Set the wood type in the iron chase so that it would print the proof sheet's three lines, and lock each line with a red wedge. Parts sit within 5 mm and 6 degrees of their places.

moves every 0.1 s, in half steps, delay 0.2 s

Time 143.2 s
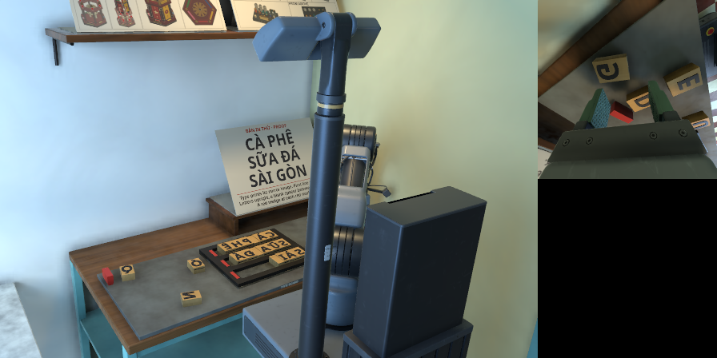C521 R585685638505600500520499402060e564595565

hold
R499500503501500497500
hold
hold
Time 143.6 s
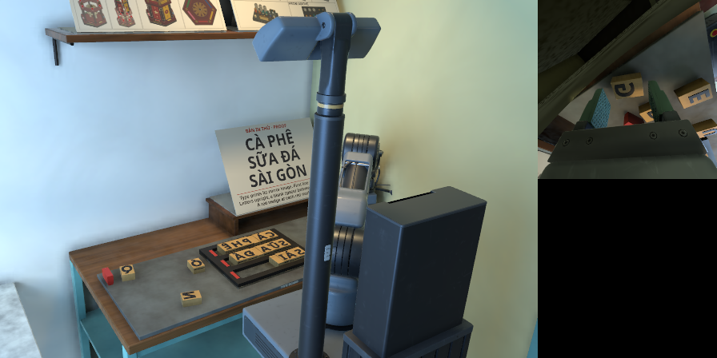C521 R590686643505600501517500401060e567600568

hold
R499512498
R499522498500498500500
R500528500
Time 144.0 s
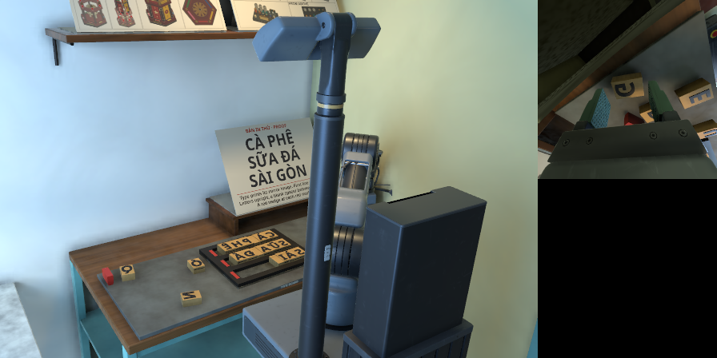C521 R590686643506600501517500401060e567600568

R500526500
R500518500
R498510501500500500480
hold
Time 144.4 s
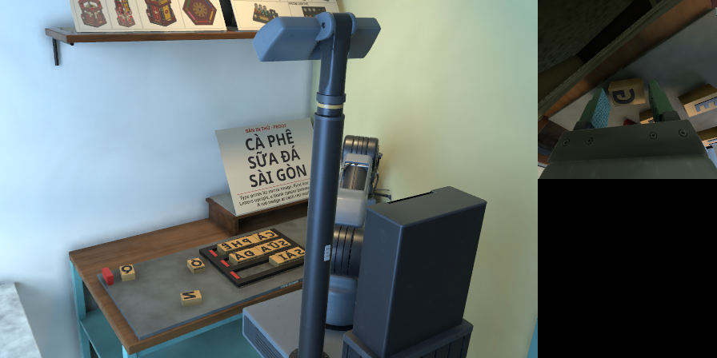C521 R590692643506600501518500402060e567603570

R500502500
hold
hold
hold
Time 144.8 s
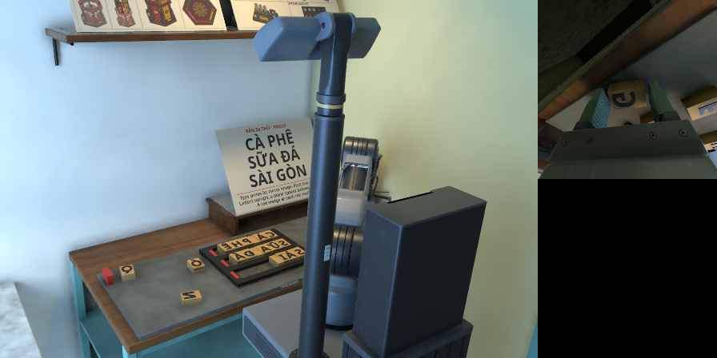C521 R590693643506600501518500402053e567603570

R500498500
R500484500
R500468500
R499456498
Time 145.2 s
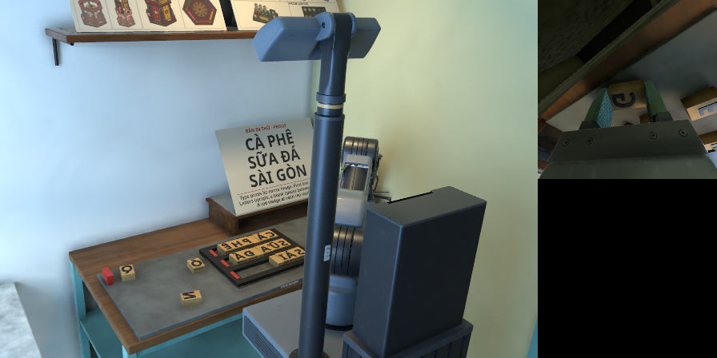C521 R590692643506600501518500402049e567602570

R494452496500494500500
R481464484498476501500
R461478468496454502500
R442490453495430504500
